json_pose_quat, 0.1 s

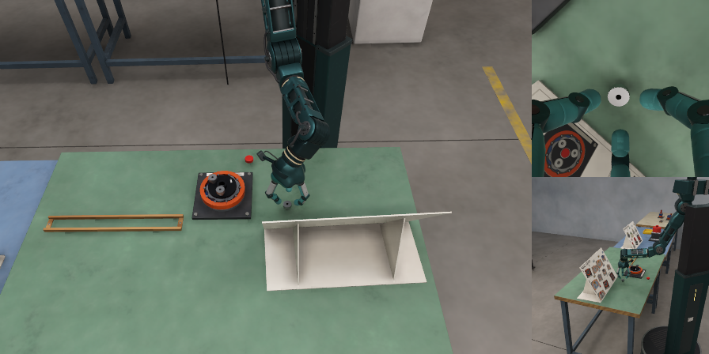R 321 339 859, 1 0 -100, -96 29 -1, 43, tips 0 -30 152, 26 15 153, -26 15 152. Base. Camera 833 886 1859, -40 -50 -77, -75 66 -4
{"arm": {"position": [0.321, 0.339, 0.859], "rotation": [0.002, -0.595, 0.804, -0.002], "gripper": 0.043, "thumb": [0.000, -0.030, 0.152], "index": [0.026, 0.015, 0.153], "middle": [-0.026, 0.015, 0.152]}, "base": [0.000, 0.000, 0.000]}

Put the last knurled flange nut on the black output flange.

{"arm": {"position": [0.321, 0.339, 0.858], "rotation": [0.003, -0.594, 0.804, -0.001], "thumb": [0.000, -0.030, 0.153], "index": [0.026, 0.015, 0.152]}}
